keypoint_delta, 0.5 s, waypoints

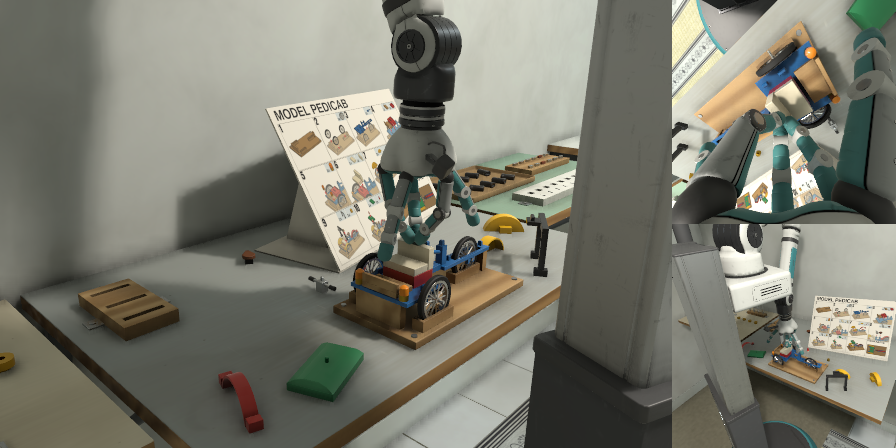R 109 269 773, -2 100 1, -71 -2 71, 0, tips 0 -10 147, 103 -33 137, 6 1 147, -5 -1 148, -100 -32 139. Base. Camera 388, 0 31 95, 100 0 0

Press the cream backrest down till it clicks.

R500495500507500494501501501t500494496i507498495m506512499r495511498l489496493 B500500500
